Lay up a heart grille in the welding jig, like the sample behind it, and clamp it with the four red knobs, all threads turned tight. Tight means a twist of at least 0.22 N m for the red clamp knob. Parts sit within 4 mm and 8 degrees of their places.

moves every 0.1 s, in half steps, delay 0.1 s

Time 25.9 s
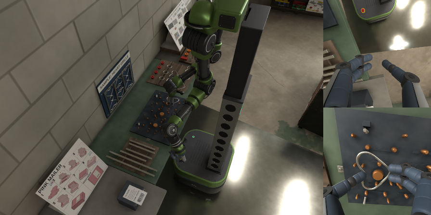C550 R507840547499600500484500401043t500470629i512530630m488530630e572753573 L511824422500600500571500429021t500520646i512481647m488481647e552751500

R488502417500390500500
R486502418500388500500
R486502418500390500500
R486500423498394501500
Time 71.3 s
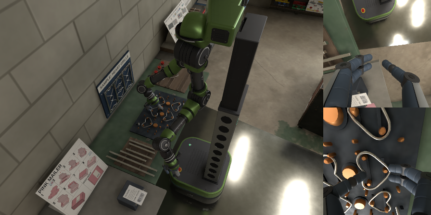C550 R474848533501600499409502542043t500470629i512530631m488530631e525741551 L501824400500600500571500429021t500520646i512481647m488481647e542751478

R500510500
hold
hold
hold
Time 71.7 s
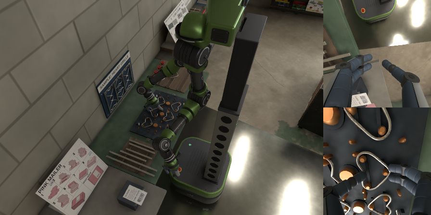C550 R473850533501600499409502542043t500470629i512530631m488530631e522739551 L501824400500600500571500429021t500520646i512481647m488481647e542751478

Rt500508497i500494498m500494498
Rt500503499i500498499m500498499
R503500501t500499500i500501500m500501500
R502498499t500498500i500502501m500502501
R502490499t500497501i500503502m500503502
R500480500t500499500i500501500m500501500
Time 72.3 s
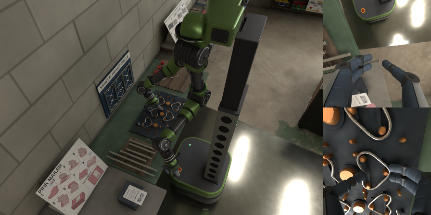C550 R474850533501600499409502542045t500469629i512531631m488531631e523740551 L501824400500600500571500429021t500520646i512481647m488481647e542751478

R501462502499502498500t500496503i500503502m500503502
R504450509499506498500t500497503i500502502m500502502
R511448524500522500500
R523458545500540500500
